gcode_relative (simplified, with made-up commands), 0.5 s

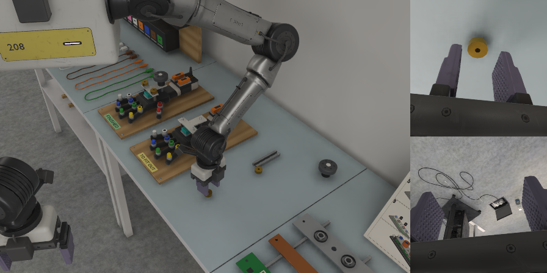R 518 13 336, 0 0 -100, 0 100 0, 94. L 142 360 45, 0 0 -100, -63 78 0, 39. Base. Camera 936 260 958, -74 8 -67, 12 99 -1

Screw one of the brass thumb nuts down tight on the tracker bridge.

T2 G91 G1 X0.2 Y0.0 Z-28.2
